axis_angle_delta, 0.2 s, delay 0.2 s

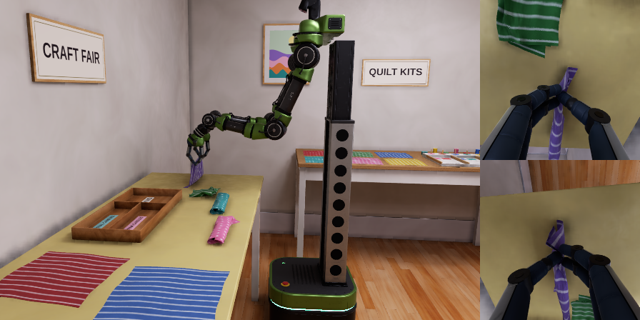R 646 -66 934, 6 0 -100, -100 1 -6, 0, tips 0 -7 146, 12 7 147, -12 9 147. L 645 141 934, 6 1 -100, 100 2 6, 0, tips 0 5 146, 12 -6 147, -12 -7 147. Base. Camera 250 2167 1326, 8 -98 -18, -100 -8 1

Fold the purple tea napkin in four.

right position: -4.3 0.0 -3.2; rotation: 0.02 -1.00 0.00 8.3; thumb: 0.0 1.5 -0.7; index: 0.0 -1.2 -0.6; middle: 0.0 -1.3 -0.6
left position: -4.2 0.0 -3.3; rotation: -0.01 -1.00 0.00 8.2; thumb: 0.0 -1.5 -0.8; index: 0.0 1.1 -0.5; middle: 0.0 1.2 -0.5
base: 0.0 0.0 0.0
